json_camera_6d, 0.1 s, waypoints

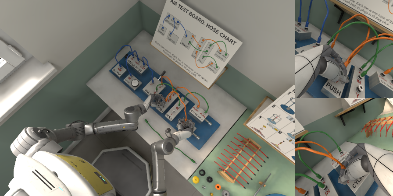R 224 127 1218, 12 -64 76, 99 11 -6, 0, tips 18 41 121, 19 63 123, 7 47 73, -11 44 65. L 108 32 1287, 90 22 37, -9 94 -34, 0, tips 19 -46 121, 20 -59 123, 7 -47 74, -11 -45 65. Base. Camera 2036, -7 -31 -95
{"right": {"position": [0.224, 0.127, 1.218], "rotation": [0.046, -0.757, -0.652, 0.991, 0.114, -0.063], "gripper": 0.000, "thumb": [0.018, 0.041, 0.121], "index": [0.019, 0.063, 0.123], "middle": [0.007, 0.047, 0.073], "ring": [-0.011, 0.044, 0.065]}, "left": {"position": [0.108, 0.032, 1.287], "rotation": [0.418, -0.275, -0.866, -0.088, 0.936, -0.340], "gripper": 0.000, "thumb": [0.019, -0.046, 0.121], "index": [0.020, -0.059, 0.123], "middle": [0.007, -0.047, 0.074], "ring": [-0.011, -0.045, 0.065]}, "base": [0.000, 0.000, 0.000]}

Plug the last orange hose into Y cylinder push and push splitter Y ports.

{"right": {"position": [0.224, 0.129, 1.224], "rotation": [0.054, -0.758, -0.650, 0.990, 0.124, -0.063], "gripper": 0.000, "thumb": [0.021, 0.066, 0.108], "index": [0.024, 0.038, 0.108], "middle": [0.007, 0.047, 0.069], "ring": [-0.011, 0.045, 0.062]}, "left": {"position": [0.108, 0.032, 1.287], "rotation": [0.418, -0.275, -0.866, -0.088, 0.936, -0.340], "gripper": 0.000, "thumb": [0.019, -0.047, 0.121], "index": [0.021, -0.058, 0.122], "middle": [0.006, -0.047, 0.074], "ring": [-0.011, -0.045, 0.065]}, "base": [-0.001, 0.000, 0.000]}
